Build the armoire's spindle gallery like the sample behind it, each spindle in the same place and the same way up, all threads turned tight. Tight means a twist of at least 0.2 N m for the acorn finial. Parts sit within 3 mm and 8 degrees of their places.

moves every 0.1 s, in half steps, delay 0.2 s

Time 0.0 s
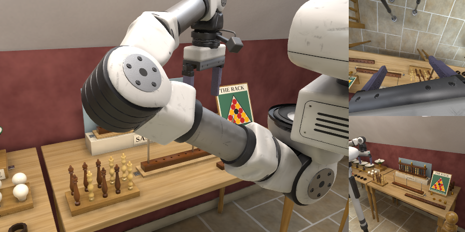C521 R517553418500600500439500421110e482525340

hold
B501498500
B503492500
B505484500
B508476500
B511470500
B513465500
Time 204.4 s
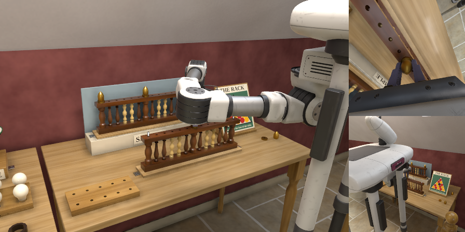C521 R522615527500600500506500400027e513564437

R504500501500630500500
R504500501500630500500
R504500499500630500500
R504500499498602500500
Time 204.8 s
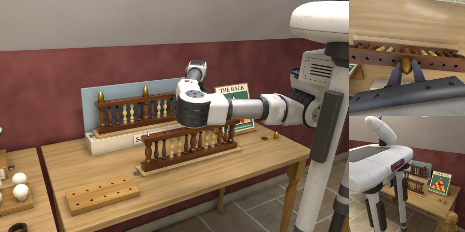C521 R522615528500600501425500433027e513566438

R502500498498556500500
hold
hold
hold
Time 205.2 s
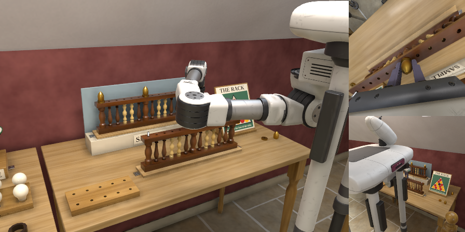C521 R522615528500600500401500486027e513567438

R502500498500498500510
R502500498500498500508
hold
hold
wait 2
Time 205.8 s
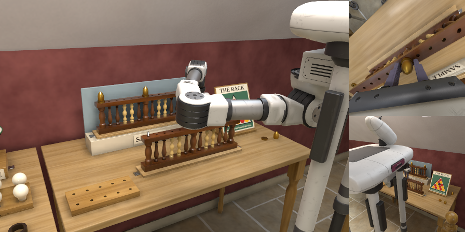C521 R523615527500600500401500485037e513567438

R500500500500474500500
R500498500500426500500e500500502
R500500500500388500500
R500500500500372500500
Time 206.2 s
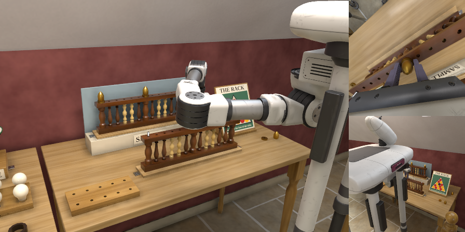C521 R523615527500600500402500480035e513567438

R500502500500370500500
R500500500500370500500
R500500500500372500500
R500500500500372500500
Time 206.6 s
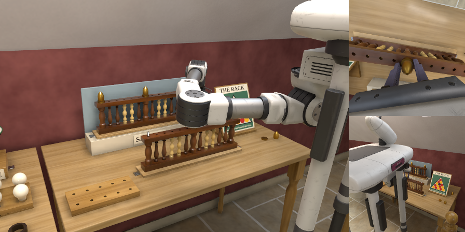C521 R523615527500600500448500414035e513566438

R500500500502372500500
R500500500502370500500e501496496
R500498500500370500500
R500500500500370498500
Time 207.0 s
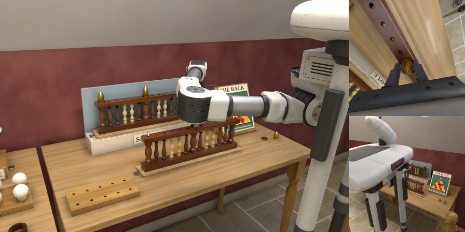C521 R523615528499600500534501406035e513563438

R500500500500372500500
R500500500500372500500
R500500500500372500500
R500500500500370500500
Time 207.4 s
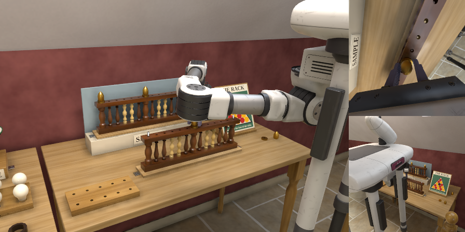C521 R523615527500600500595500468035e513561437

R500500500500370500500
R500500500500370500500
R500500500500370500500
R500498500500372500500
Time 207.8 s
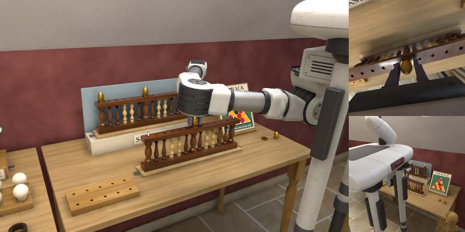C521 R523615528500600500584500554035e513557438

R500500500500372500500
R500500498500370500500
R500500500500396500465
R500500500500446502500
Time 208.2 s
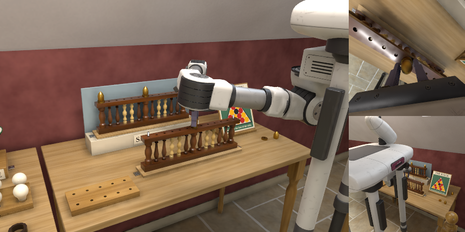C521 R523615528500600500510500599035e514553437

R500500500500484500500
hold
hold
hold
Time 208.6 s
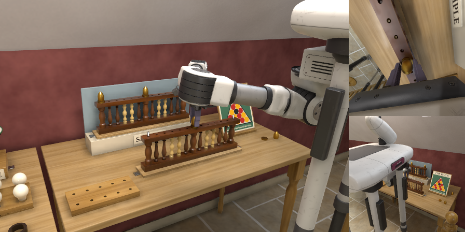C521 R523615528500600500464500593027e514550438

R500500498500528500500e500510500
R500500500500576500500
R500500500500614500500
R500500500500628500500
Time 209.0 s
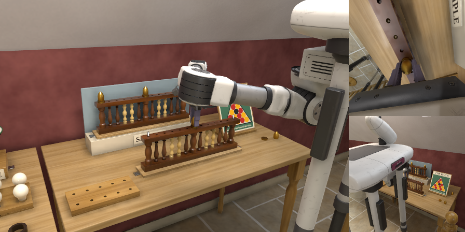C521 R523615528500600500469500595026e514551437

R500500500500628500500e496526501
R500500500500628500500
R500500500500630500500
R500500500500630500500
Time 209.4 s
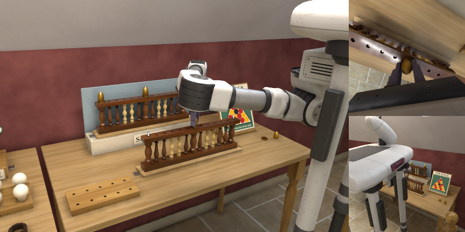C521 R523615527500600500549500587026e514555437

R500500500500630500500
R502500502500630500500
R502500502500628500500e497520504
R502500502500628500500
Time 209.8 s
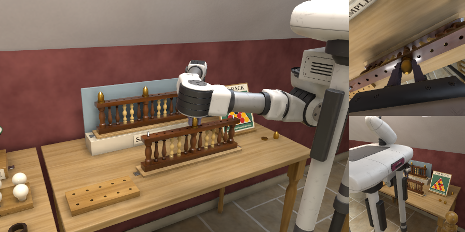C521 R523615527500600500599500516026e513559437

R502500502500630500500
R502500502500630500500
R504500501500630500500
R504500501500630500500e498518498
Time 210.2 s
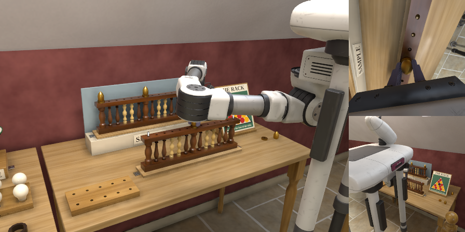C521 R522615527500600500574500433026e513562437

R504500501500630500500
R504500501500630498500
R504500501500630498500e500512500
R504500501500630500500
